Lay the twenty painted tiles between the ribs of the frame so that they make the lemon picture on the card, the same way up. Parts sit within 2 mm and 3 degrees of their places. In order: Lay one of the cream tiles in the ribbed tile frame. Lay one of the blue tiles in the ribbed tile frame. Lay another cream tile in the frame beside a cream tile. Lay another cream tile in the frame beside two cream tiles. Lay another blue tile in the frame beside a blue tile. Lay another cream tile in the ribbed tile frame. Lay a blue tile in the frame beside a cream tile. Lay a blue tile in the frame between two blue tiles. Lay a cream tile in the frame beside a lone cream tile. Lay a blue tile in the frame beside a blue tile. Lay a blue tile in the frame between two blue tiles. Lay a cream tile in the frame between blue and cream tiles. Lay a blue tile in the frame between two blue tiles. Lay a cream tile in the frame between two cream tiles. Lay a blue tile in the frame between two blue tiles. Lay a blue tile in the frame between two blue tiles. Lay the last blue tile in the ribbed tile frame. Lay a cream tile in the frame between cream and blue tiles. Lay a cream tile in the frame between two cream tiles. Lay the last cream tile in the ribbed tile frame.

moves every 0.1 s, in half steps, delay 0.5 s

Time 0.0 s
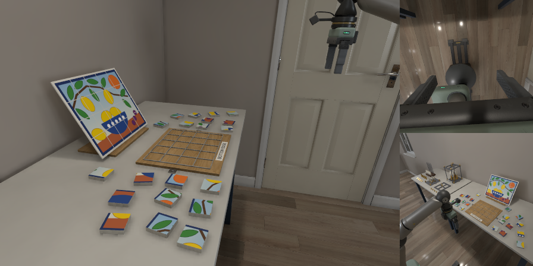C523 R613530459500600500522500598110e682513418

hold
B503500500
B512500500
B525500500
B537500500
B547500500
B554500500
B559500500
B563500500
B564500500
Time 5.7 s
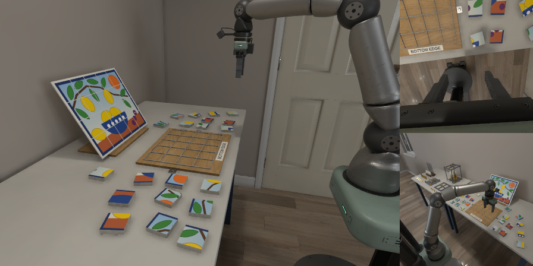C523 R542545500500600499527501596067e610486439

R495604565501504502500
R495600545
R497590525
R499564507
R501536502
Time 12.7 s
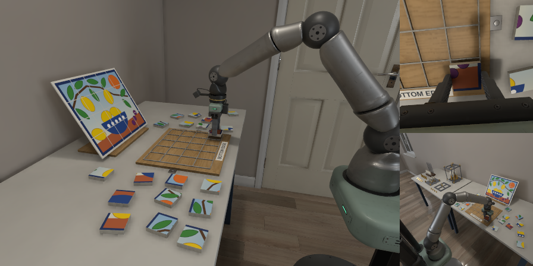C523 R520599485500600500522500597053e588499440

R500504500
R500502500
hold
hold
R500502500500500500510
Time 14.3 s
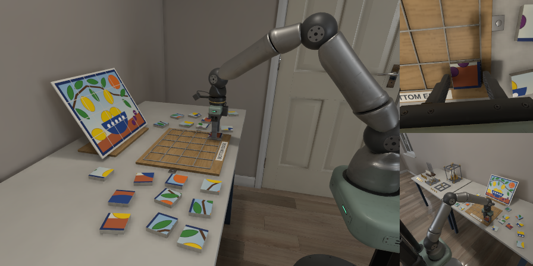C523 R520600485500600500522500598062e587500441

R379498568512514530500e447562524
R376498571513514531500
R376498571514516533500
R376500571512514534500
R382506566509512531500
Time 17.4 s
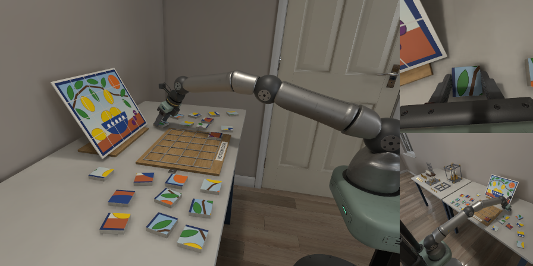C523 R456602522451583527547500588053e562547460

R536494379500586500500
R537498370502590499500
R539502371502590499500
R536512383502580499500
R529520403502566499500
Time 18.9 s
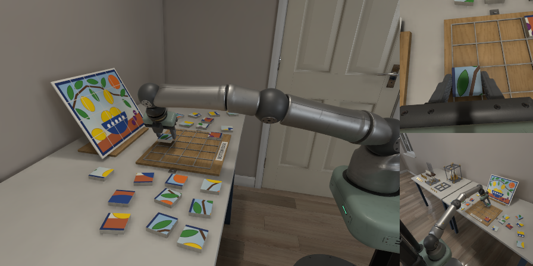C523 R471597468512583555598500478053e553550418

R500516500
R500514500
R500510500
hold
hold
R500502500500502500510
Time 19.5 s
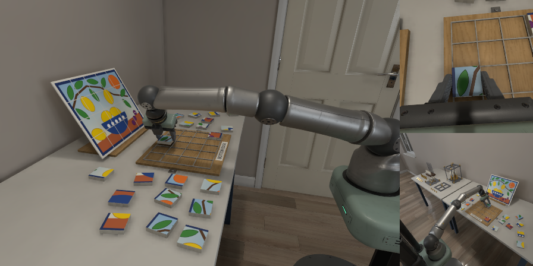C523 R471600468512583555598500478053e553551417

R500502500500502500507
hold
hold
R500498500
R500488500
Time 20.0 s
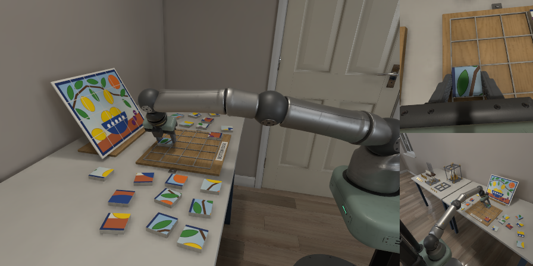C523 R471602468512583555598500478053e553551417

R501476502498500501506
R506464508
R513458521496500502500
R526462548489502505500
R542474574483502505500e520438511
R554488594479504507500e523438525
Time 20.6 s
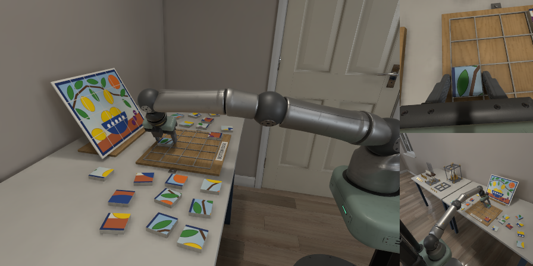C523 R471601468513583555597500478060e552552418

R561498605477504507500
R567502615475504508500
R567502613473504509500
R567502613473504507500
R567502613474504506500
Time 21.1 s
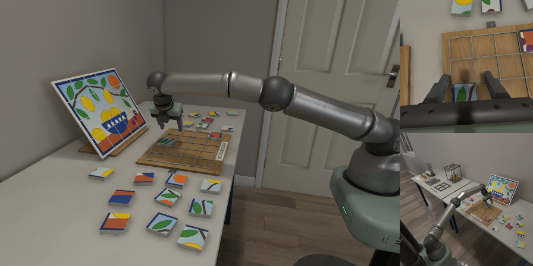C523 R477592478511587548597500477066e556540420

R564504612474506506500
R563504610474506506500
R557512600476504506500
R546520580481502506500
R530528552488502503500
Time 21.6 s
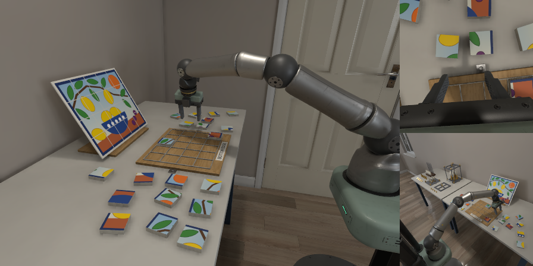C523 R495592508506597525596501473066e563528439

R519530529494502500500
R506522510
R502512506
hold
hold
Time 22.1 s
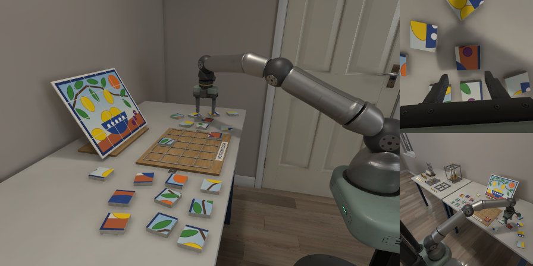C523 R511594536501600503595500469066e571534467

hold
R499514498500502500500
R499526498500504500500
R499528498500504500500
R499522498
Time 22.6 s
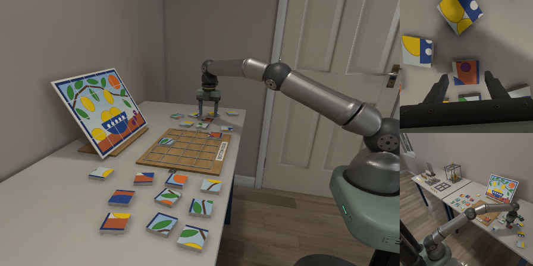C523 R513599540500600500595500468066e572538472

R500512500
R500506500500500500474
hold
R500500500
hold
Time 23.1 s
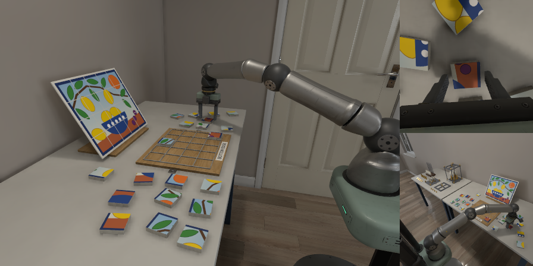C523 R513604540500600500594500466066e572538471

R500498500
R500488500
R499472498
R501456491
R503448475500498500500
R504454446500496500500
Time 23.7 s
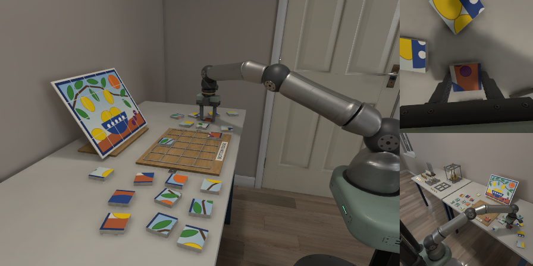C523 R513605540500600500594500465053e571539471

R503466419500496500500e498426418
R505480392500494500500e502420400
R507492376500494500500e511422396
R508498369499494498500e517430400
R506500370499492498500
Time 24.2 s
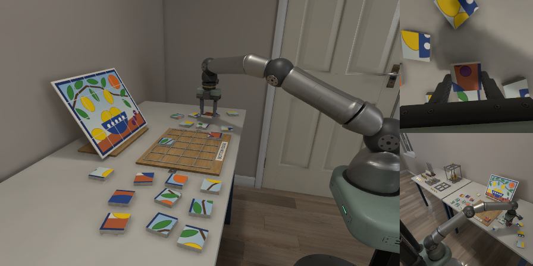C523 R513596536500600500594500466053e572534468

R506502370499492498500
R507502371499494498500
R507508387500494500500
R505516407500494500500
R502524438
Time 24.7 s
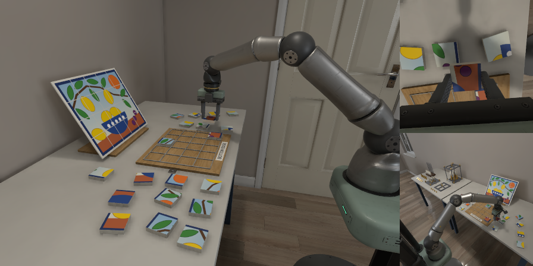C523 R515592504500600500596500472053e574513443

R501526465
R501520487
R500510496
R500504500
R500502500
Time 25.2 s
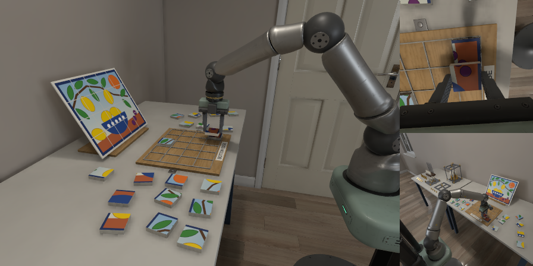C523 R516595474500600501597500478053e582501423

hold
hold
R500506500
R500512500500498500500
R500514500
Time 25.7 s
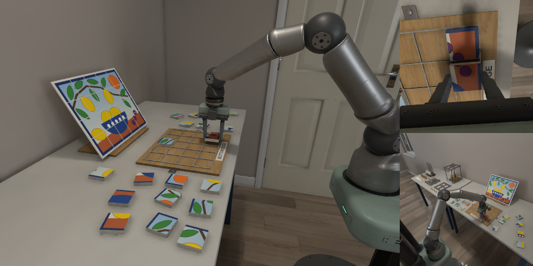C523 R516599471500600500597500478053e582502421

R500514500
R500512500
R500508500
hold
R500500500500500500510
R500502500500500500507
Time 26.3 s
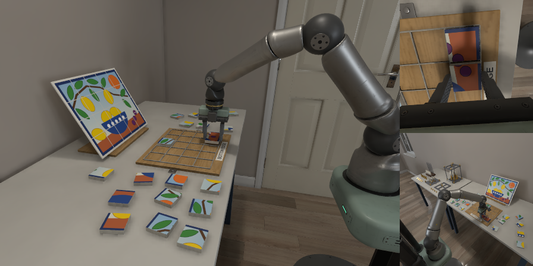C523 R517601471500600500598500478053e581502421

hold
R500500500
R500498500
R500488500
R498476501500500500506
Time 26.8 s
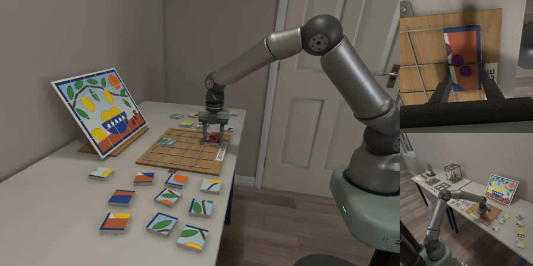C523 R517603471500600500598500478053e580503422

R498464510
R496458521
R491462547500502500500
R487472573500504500500
R482488596498504501500
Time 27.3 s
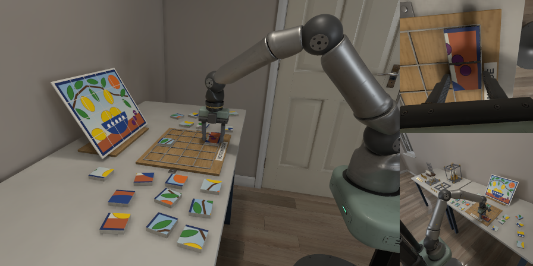C523 R517601471500600500598500478062e581503422

R479496611500504500500
R477502616500504500500
R478506613500504500500
R481514601500504500500
R483520585501504502500
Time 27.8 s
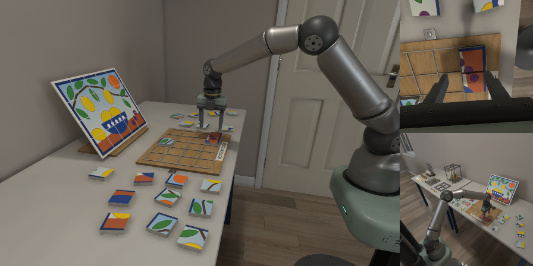C523 R514592483500600500597500477066e580503427

R489526557
R493528531
R496522510
R500514504
hold
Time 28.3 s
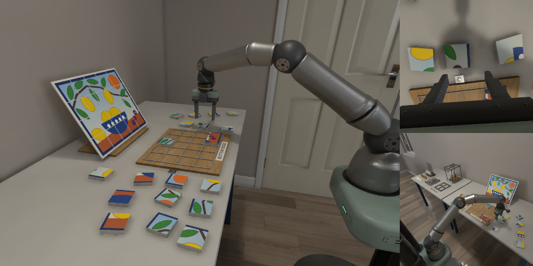C523 R508594513501600500596499473066e571519448

hold
hold
hold
hold
R499514498500502500500e493508494
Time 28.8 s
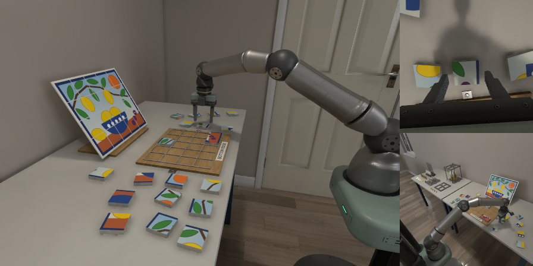C523 R507599519500600500596500472066e569526455

R498526496
R498528496499502498500
R500520500
R498512501
R500504500501500502474
hold
R500500500500500500500
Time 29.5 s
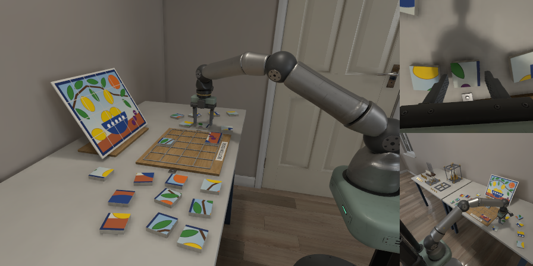C523 R507603519500600500596500471066e568527454

hold
R500498500
R500486500
R500472500500498500500
R500458496500492500500
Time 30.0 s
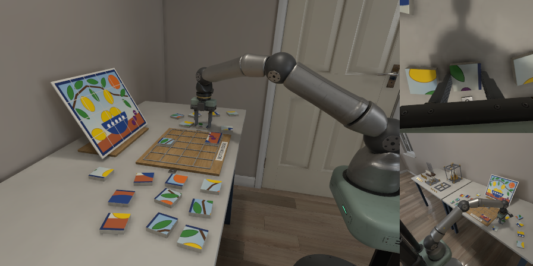C523 R507605519500600500596500471053e568528454

R500450489500484500500
R499454477500464500500
R498466464500444500500
R497482451500428500500
R498494444500416500500
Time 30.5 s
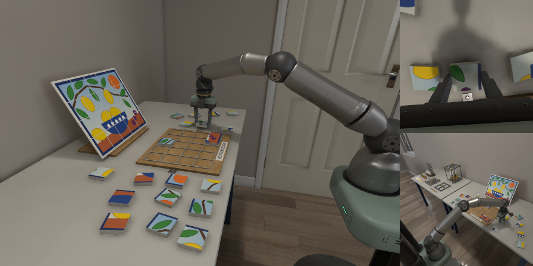C523 R507601519500600500596500472053e568527454

R500500442499410498500
R498500442499410498500
R497500441500410500500
R498502442500412500500
R498508449500422500500e511482480
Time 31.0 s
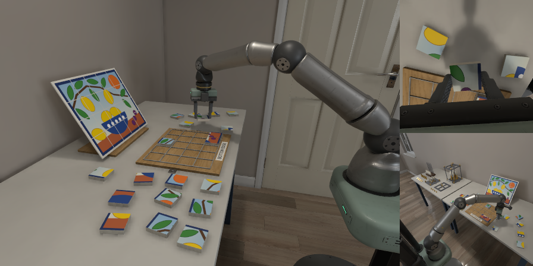C523 R506592509500600500598500520053e572519450

R498516460500436500500
R499522472500456500500
R500526485500476500500
R500522494500490500500
R499512498
